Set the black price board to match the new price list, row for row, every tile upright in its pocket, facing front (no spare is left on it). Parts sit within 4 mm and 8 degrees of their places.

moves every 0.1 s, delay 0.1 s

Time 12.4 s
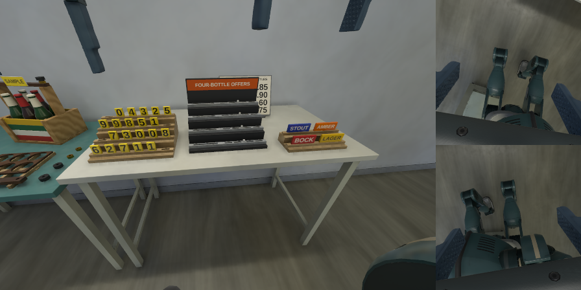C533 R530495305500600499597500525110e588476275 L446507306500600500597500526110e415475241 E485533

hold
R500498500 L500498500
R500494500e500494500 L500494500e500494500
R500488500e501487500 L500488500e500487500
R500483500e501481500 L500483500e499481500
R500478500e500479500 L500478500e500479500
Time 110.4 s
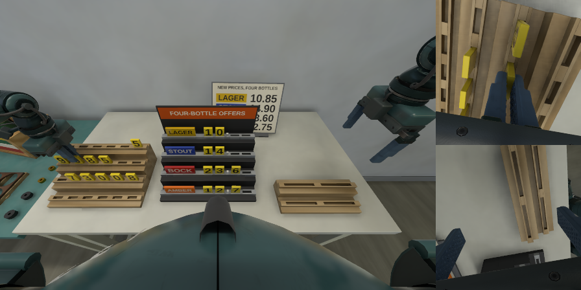C548 R596574318501600499501499400110e635527256 L381607330499600500500500600007e372534257 E500548

L502469499e500492497
L512462500
L525461501
L540473501
L550485502
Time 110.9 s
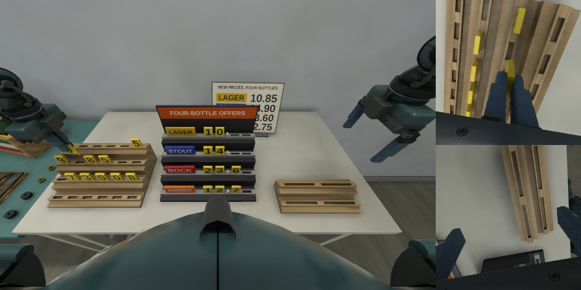C548 R597573318501600499501499400110e635527256 L386591330500600500500500600007e372530256 E500548

L554493502
L555497502e510489523
L554498502
L554497502
L555497502
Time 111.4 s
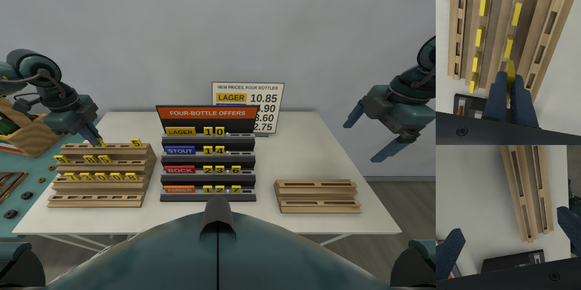C548 R596573318501600499501499400110e635527256 L413586331499600500500500600007e376525266 E500548

L555497503
L555497503
L554497502e526488532
L555497502
L556496502
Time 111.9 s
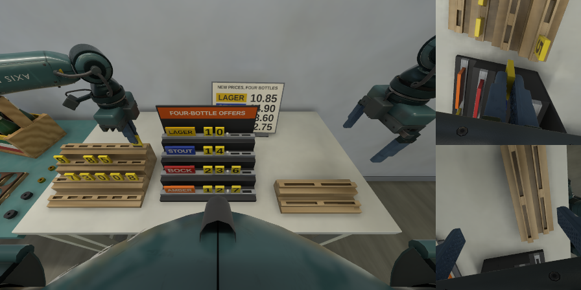C548 R596574318501600499501499400110e635527256 L442585333499600500500500600007e387521283 E500548

L555497502
L554497502
L554497502e540493526
L555497503e544494525
L554497503500500500500e545495522
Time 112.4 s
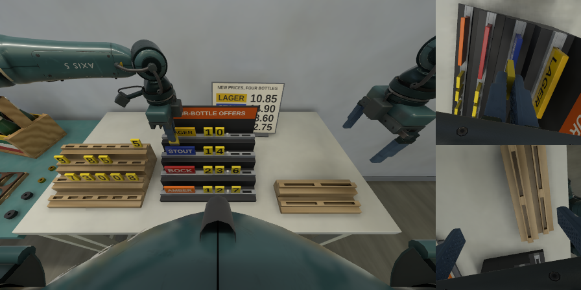C548 R597574318501600499501499400110e635527256 L471583334499600500500500600007e406517299 E500548

L555497502e546497519
L555497502e548498516
L554498502e548500513
L554502502e549503510
L551509502
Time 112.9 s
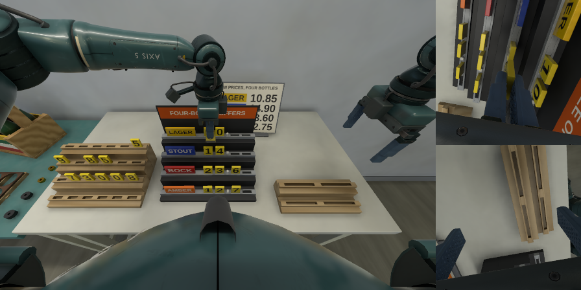C548 R596574318501600499501499400110e635527256 L500581335499600500500500600007e431515308 E500548

L539523502
L526534501
L512534501
L503523501
L499512500
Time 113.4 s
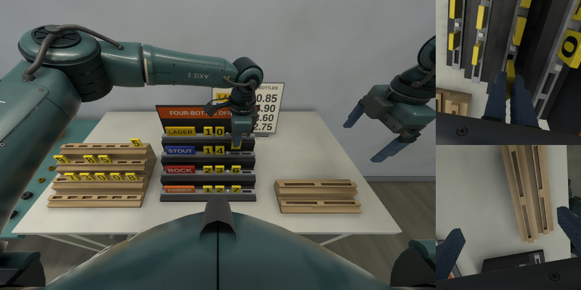C548 R596573318501600499501499400110e635527256 L518592336499600500500500600007e449523312 E500548

hold
hold
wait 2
L500501500
L500505500
L500510500
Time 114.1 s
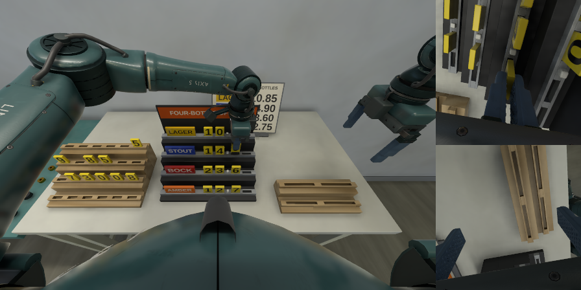C548 R596573318501600499501499400110e635527256 L518596336499600501500499600007e449524312 E500548

L500510500
L500508500
hold
hold
hold
